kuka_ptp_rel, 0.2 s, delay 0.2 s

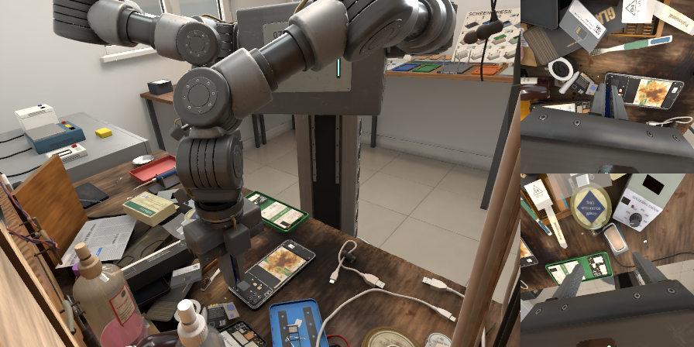R joints 109 19 -107 136 -70 5 49, 371 -140 92, 0 0 -100, -41 -91 0, 88. L joints 103 -12 -128 60 -58 31 -133, 601 -8 44, 0 -1 -100, -87 49 0, 8. Torso joints 618. Base. Camera 912 215 425, -80 -39 -47, -38 92 -11

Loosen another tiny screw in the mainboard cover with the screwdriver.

L: PTP_REL {A1 -0.09, A2 -0.14, A3 -0.13, A4 -0.31, A5 0.02, A6 0.14, A7 -0.11}
L: GRIP(0.2)
